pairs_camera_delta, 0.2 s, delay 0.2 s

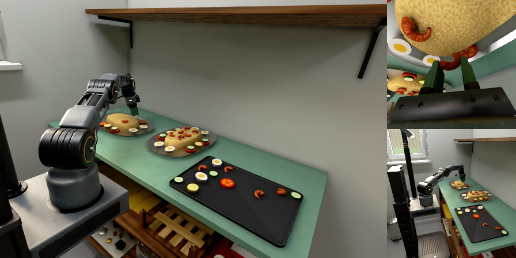R -344 -98 1248, 17 89 43, -28 -37 89, 33. Base. Camera 495, 8 -92 -38

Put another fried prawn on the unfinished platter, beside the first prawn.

position x=-1 y=+24 z=+10 rotation rx=+0.0 ry=+0.0 rz=+0.0 grip=-1
